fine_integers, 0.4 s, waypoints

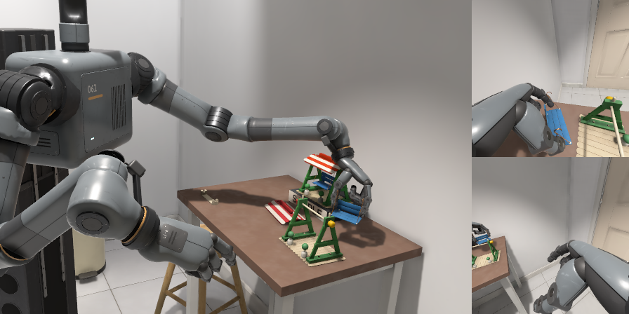R 469 -300 192, 5 64 -77, 100 -8 0, 50, tips 17 1 124, 28 92 125, 6 44 75, -13 40 67. L 716 237 110, -18 -36 -92, -97 23 9, 40, tips 17 -8 123, 27 -85 125, 6 -44 70, -13 -40 62. Base. Camera 666 -935 579, -22 93 -29, 97 24 5
46896,-29962,19173,-18955,-17558,-6956,4986,1690,143,12380,2767,9186,12521,560,4373,7490,-1310,4018,6668,71650,23692,10989,17276,-21507,2462,3996,1719,-816,12331,2707,-8539,12480,560,-4385,6978,-1321,-4029,6183,0,0,0

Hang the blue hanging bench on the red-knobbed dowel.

46885,-29962,19188,-18958,-17561,-6958,5014,1707,135,12301,2755,9238,12560,560,4374,7501,-1316,4017,6678,68130,21235,10027,13559,-23532,1997,2536,1619,-1116,12331,2713,-8202,12493,560,-4385,6878,-1321,-4129,6083,-2,0,-1
